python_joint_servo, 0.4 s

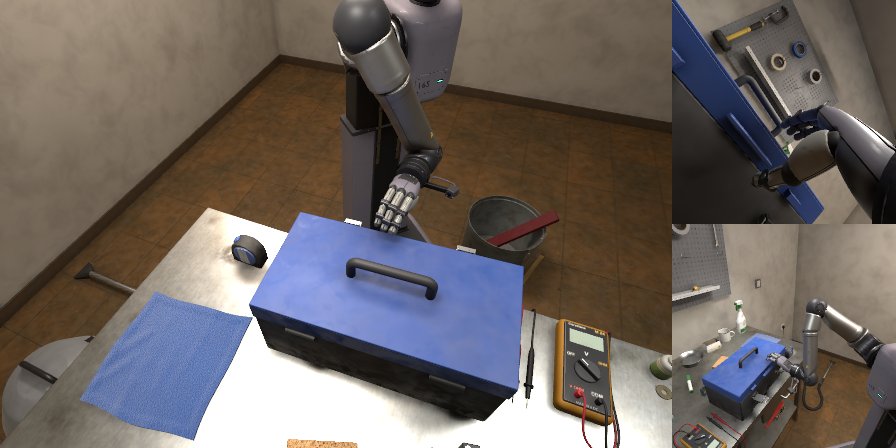R joints 131 23 15 131 -142 -108 153, 472 -283 159, 48 -66 -58, 45 -39 81, 68, tips 12 -1 104, 18 80 106, 3 79 105, -10 80 102. Torso joints 775. Camera 858 -530 693, -62 22 -75, 37 93 -3
arm.servo_j([2.283, 0.410, 0.264, 2.293, -2.485, -1.883, 2.663])
arm.gripper.move(0.068)
arm.move_thumb(0.012, -0.001, 0.104)
arm.move_index(0.018, 0.080, 0.106)
arm.move_middle(0.003, 0.079, 0.105)
arm.move_ring(-0.010, 0.080, 0.102)
torso.move(0.775)

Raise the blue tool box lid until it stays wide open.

arm.servo_j([2.304, 0.370, 0.201, 2.246, -2.482, -1.795, 2.685])
arm.move_thumb(0.013, -0.001, 0.105)
arm.move_middle(0.003, 0.080, 0.105)
